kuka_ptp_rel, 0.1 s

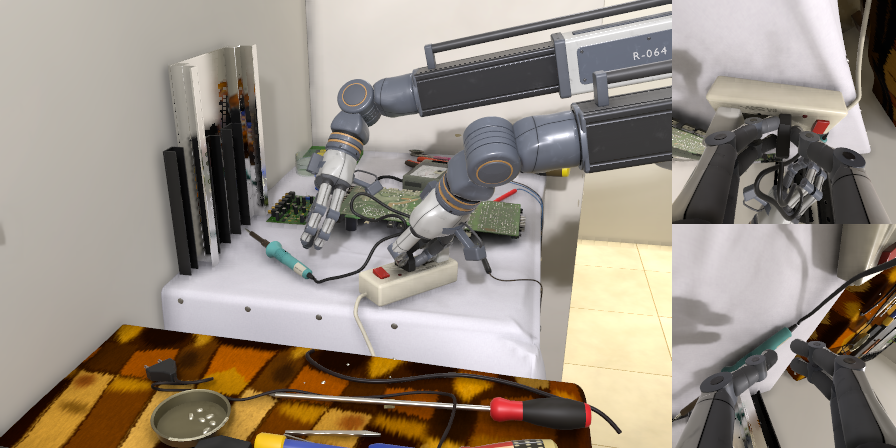R joints 42 78 196 40 -68 -126, 637 -506 55, 57 29 -77, 17 87 46, 13, tips 0 -16 145, 12 15 146, -12 14 146. L joints -38 79 203 32 -56 -148, 550 -356 60, 7 -61 -79, 99 12 -1, 7, tips 0 12 144, 12 -12 145, -12 -12 146. Torso joints 619. Camera 1073 388 489, -44 -81 -38, -87 49 -3

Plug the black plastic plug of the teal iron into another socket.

R: PTP_REL {A1 -0.07, A2 -0.05, A3 -2.2, A4 0.15, A5 0.52, A6 0.13}
R: GRIP(13.8)
L: GRIP(0.0)
